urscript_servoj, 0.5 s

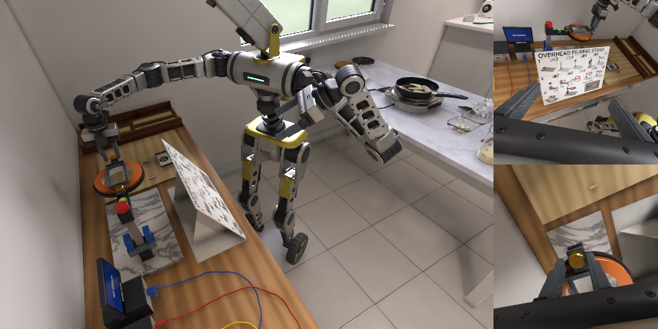R joints 92 34 -89 48 -90 92 138, 592 -321 263, 0 0 -100, -83 55 0, 34. L joints 22 61 26 131 -67 92 -3, 328 237 446, 40 -70 -59, -84 -54 8, 110. Torso joints 478. Base. Camera 905 577 849, -60 -49 -64, -60 80 -5
servoj([1.6021, 0.5937, -1.5551, 0.8387, -1.5725, 1.6102, 2.4024]) # right
rq_move(175) # right
servoj([0.3884, 1.0640, 0.4509, 2.2903, -1.1684, 1.6055, -0.0436]) # left
rq_move(0) # left
set_torso([0.478])
set_base([0.000, 0.000, 0.0000])

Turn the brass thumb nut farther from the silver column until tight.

servoj([1.5969, 0.5900, -1.5468, 0.8311, -1.5783, 1.6155, 1.2751]) # right
